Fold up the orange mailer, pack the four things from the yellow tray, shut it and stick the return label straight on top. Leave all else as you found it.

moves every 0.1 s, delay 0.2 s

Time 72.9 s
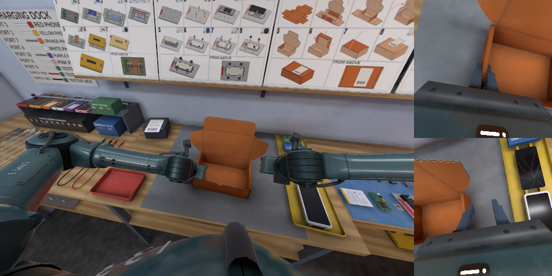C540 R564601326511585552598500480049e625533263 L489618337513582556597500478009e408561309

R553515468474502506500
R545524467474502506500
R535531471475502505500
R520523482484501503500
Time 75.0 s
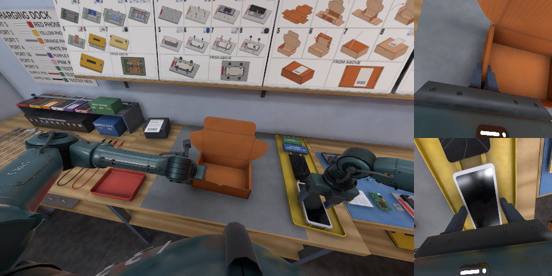C540 R594622306500600500597500474072e632537248 L489618337513582556597499478009e408561309

R500500500500500500495
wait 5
R500499500
hold
hold
R497478502500502500500
R492459505500507499500
R479456512500517499500e494482513
R465468518499527500500e488482528
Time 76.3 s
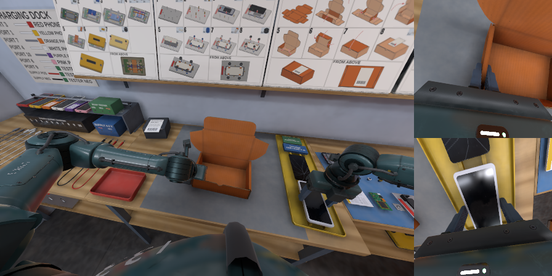C540 R593614307500600500595500470072e632535247 L489618337513582556597499478009e408561309

R456479521499532500500e482484538
R452485520500534500500
R449490516500534500500
R448494512500533500500
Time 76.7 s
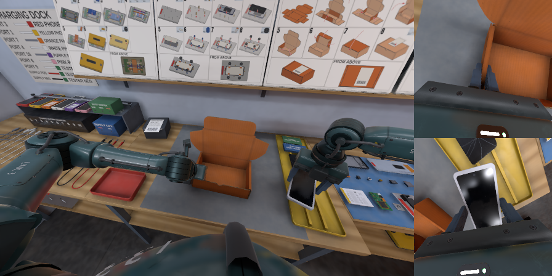C540 R576603315500600500574499433072e625529262 L489618337513582556597500478009e408561309

R447496510500533500500
R447497510500534500500
R447497512501534500500e462493535
R448497515501534500500
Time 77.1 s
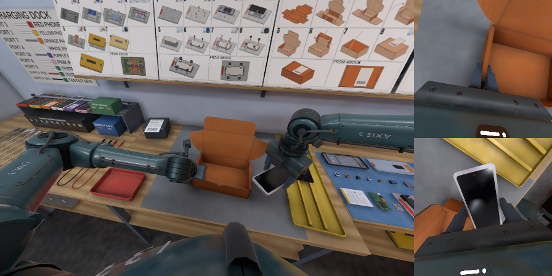C540 R554602320500600499535499406072e612527278 L489618337513582556597499478009e408561309

R449498518500534500500
R450500521500532500500
R452504522500522500500
R456511520501512500500
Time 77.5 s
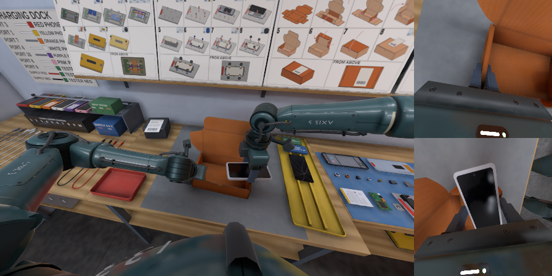C540 R535601326500600499492499400072e599525288 L489619337513582556597499478009e408561309

R470527514
R484542508
R496548503e488524506
R500544500
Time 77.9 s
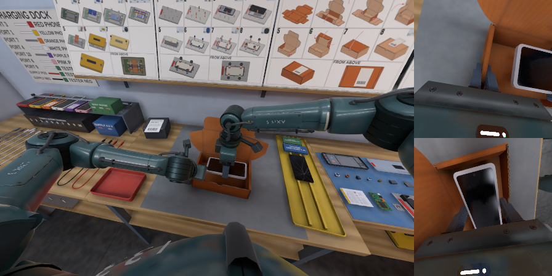C540 R519609333501600500476500403072e582530297 L489619337513582556597499478009e408561309

R501531500500500500500
R501518499500500500510
R501506500500500500509
hold
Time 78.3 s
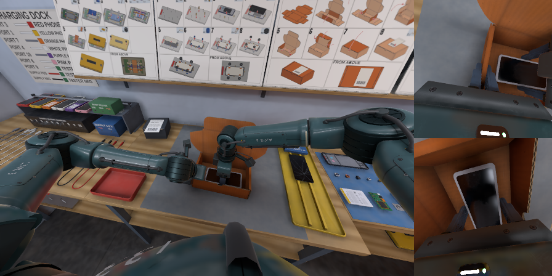C540 R518625334500600500476500403072e577539299 L489619337513582556597499478009e408561309

R500501500
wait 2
R500474500
R502448499
R512439495
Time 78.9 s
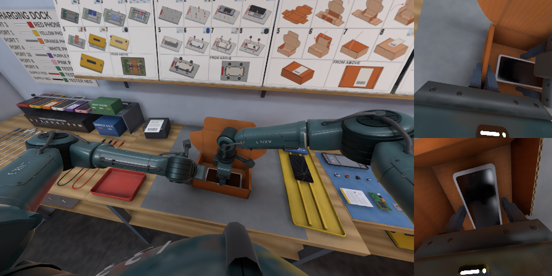C540 R518625333500600500476500403081e578539299 L489619337513582556597499478009e408561309

R525449488
R542469482
R554488477500502500505
R562499476499512500500e552492467
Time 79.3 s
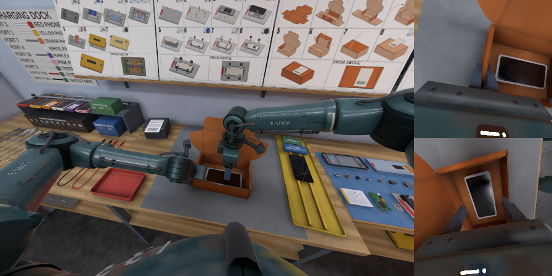C540 R523605331500600500476500403081e585528295 L489619337513582556597499478009e408561309

R564501480499523500500
R564502487499531500500
R566503493499536499500
R566504499500538499500
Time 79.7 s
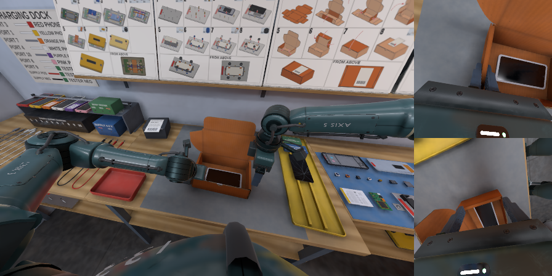C540 R547601322500600500461500408086e607524282 L489618337513582556597499478009e408561309

R564506504500538499500e525503468
R558508518500537500500
R553509533500538500500
R548511543499537499500
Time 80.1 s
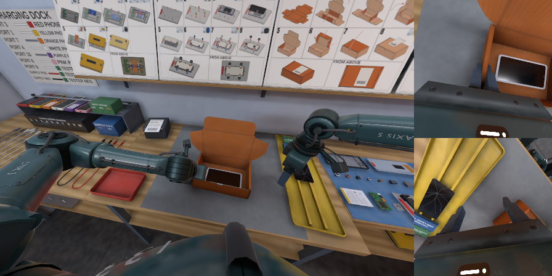C540 R578603322500600500415500447086e622526265 L489618337513582556597499478009e408561309

R545513546499538499500
R538521542500537499500
R532527535501535499500
R518521521501522499500
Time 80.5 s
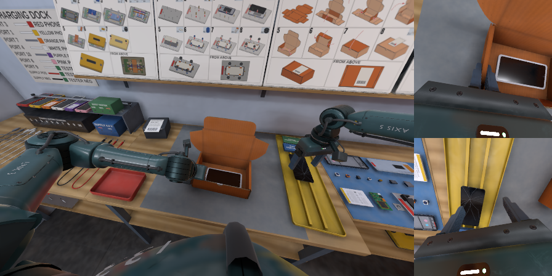C540 R596607337500600499400499492086e620530270 L489618337513582556597499478009e408561309

hold
R499501502
hold
R500501500500500500493
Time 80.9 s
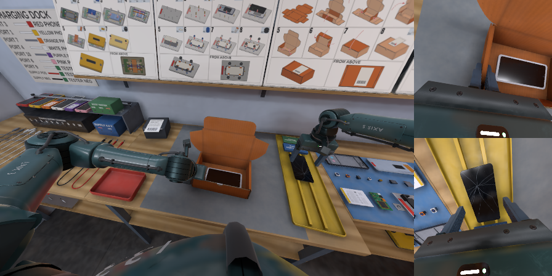C540 R604615346500600500403500526086e615535276 L489618337513582556597499478009e408561309

R499508499
R499516498
R498521497
R498519497
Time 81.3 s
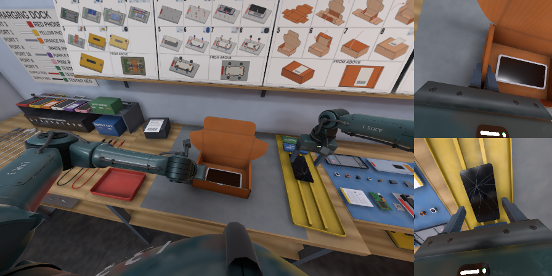C540 R604616346500600500403500526079e615536276 L489618337513582556597499478009e408561309

R499512498
hold
hold
R500499500500500500486
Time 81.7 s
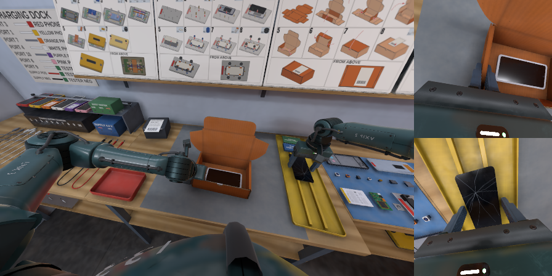C540 R604623345500600500403500526079e615539277 L489618337513582556597499478009e408561309

hold
R500500499
hold
hold
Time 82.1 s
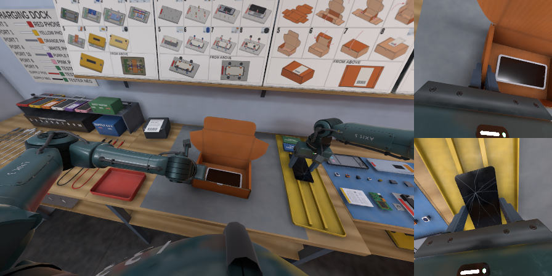C540 R604623345500600500403500526070e615539277 L489618337513582556597499478009e408561309

hold
R497479498500498500500e503486496
R493459493500495500500e507473490
R481458481500485500500e512472482
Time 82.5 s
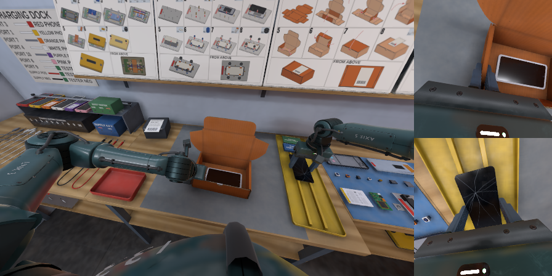C540 R604623344500600499403500525069e615539276 L489618337513582556597499478009e408561309

R470472469500475500500
R464483463500470500500
R462486461499470501500
R459488463499469501500
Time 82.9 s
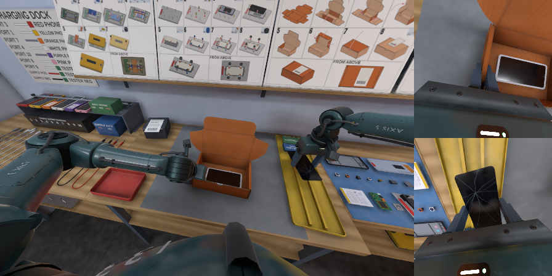C540 R595608336501600501400501500069e619529270 L489618337513582556597499478009e408561309

R456489468499469500500
R451492479499469500500
R447494491499469501500
R444496499499469501500e475493530
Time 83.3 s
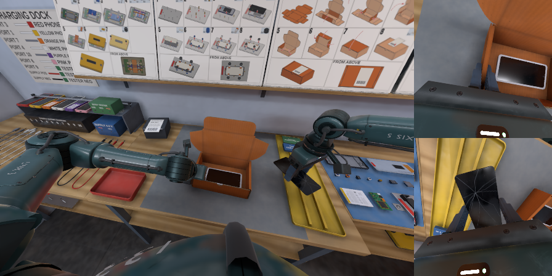C540 R577603321501600500410501457069e622526265 L489618337513582556597499478009e408561309

R444497502500469501500e469493533
R445497506501469500500
R445497509500469501500
R446498514500470501500
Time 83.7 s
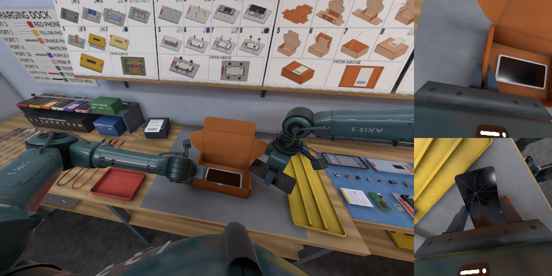C540 R554602321500600500438500422069e612523276 L489618337513582556597499478009e408561309

R448499519500474501500
R449501522501483500500
R452506522
R464523517e461514518
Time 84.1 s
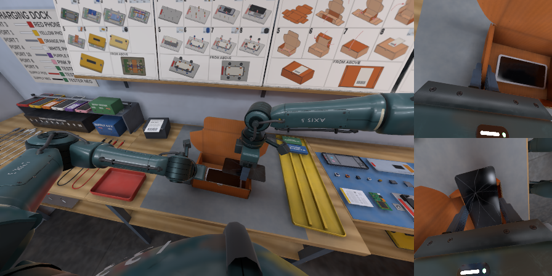C540 R531601328500600499474499403069e596525290 L489618337513582556597499478009e408561309

R478539511500501501500
R491547505
R498545502
R501532500
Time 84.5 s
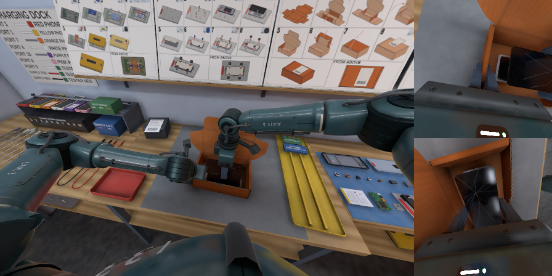C540 R518615334500600499477499403069e578534298 L489618337513582556597499478009e408561309

R501518500501501500510
hold
R500502500
hold
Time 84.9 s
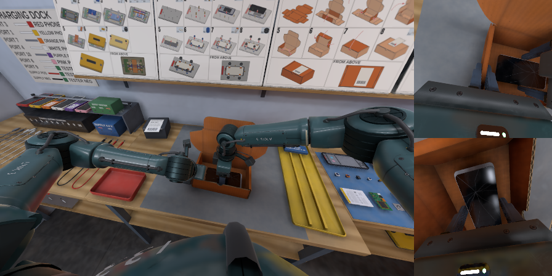C540 R518624334500600500476500403078e577539299 L489618337513582556597499478009e408561309

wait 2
R500474500
R503450499
R513443495
R526455488
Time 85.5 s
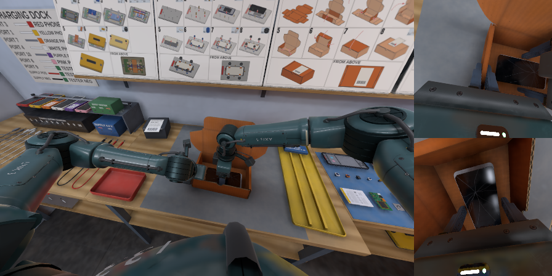C540 R518617334500600500476500403079e579533298 L489618337513582556597499478009e408561309

R541473482e540478480
R552489478499500500487
R558499478
R560501482500500500500
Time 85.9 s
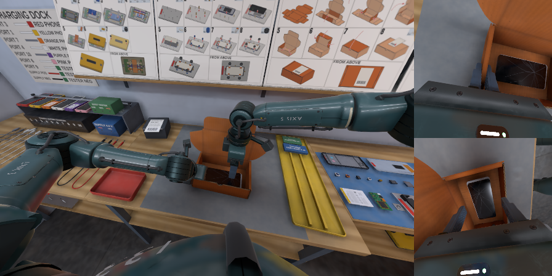C540 R530601328500600500476500403079e595525290 L489619337513582556597499478009e408561309

R561502491502500499500
R561503499503500499500
R563504505504500499500e532502465
R562504509504500498500
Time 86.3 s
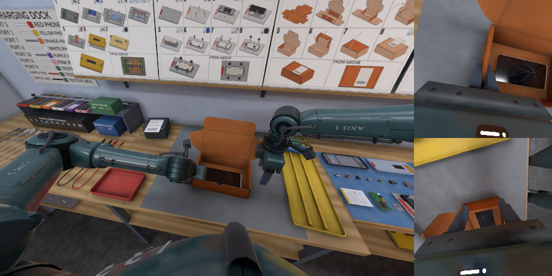C540 R552601322500600501476501403066e610525279 L489619337513582556597499478009e408561309

R556504520505500498500
R549505533505500498500
R543506545505501499500
R537506551505501499500
